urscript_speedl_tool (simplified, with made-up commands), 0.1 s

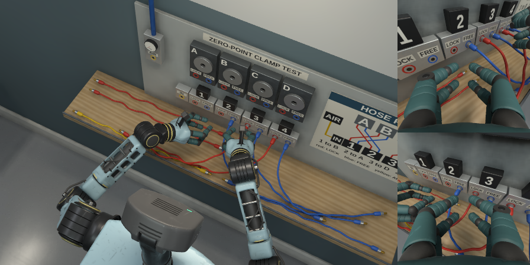R 156 1386 851, 3 53 85, 100 0 -4, 17, tips 19 -17 131, 19 16 131, -19 17 131, -19 -17 131. L 49 1441 917, 82 42 40, 44 1 -90, 17, tips 19 16 131, 19 -17 131, -19 -17 131, -19 16 131. Base. Camera 1559, 2 85 53, 100 -2 0

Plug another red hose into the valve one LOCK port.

right: speedl(in_tool([0.000, 0.000, 0.000, 0.00, 0.00, 0.00]), a=5)
right: rq_move(217)
right: set_thumb([0.000, 0.000, 0.000])
right: set_index([0.000, 0.000, 0.000])
right: set_middle([0.000, 0.000, 0.000])
right: set_ring([0.000, 0.000, 0.000])
left: speedl(in_tool([-0.119, -0.104, -0.009, -0.49, 0.07, 0.28]), a=5)
left: rq_move(216)
left: set_thumb([0.000, 0.000, 0.000])
left: set_index([0.000, 0.000, 0.000])
left: set_middle([0.000, 0.000, 0.000])
left: set_ring([0.000, 0.000, 0.000])
set_base([0.000, 0.000, 0.00])
